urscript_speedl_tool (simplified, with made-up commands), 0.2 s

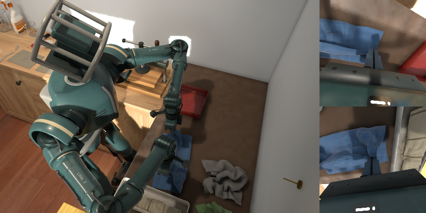R 33 944 468, 4 100 0, -22 1 -97, 3. L 67 945 681, 6 100 0, 23 -1 97, 2. Base. Camera 1017, 0 75 66, 100 -1 0

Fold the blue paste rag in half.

right: speedl(in_tool([-0.050, 0.005, 0.054, 0.01, 0.13, -0.04]), a=5)
right: rq_move(252)
left: speedl(in_tool([0.060, -0.009, 0.052, 0.02, -0.17, -0.03]), a=5)
left: rq_move(249)
set_base([0.000, 0.000, 0.00])
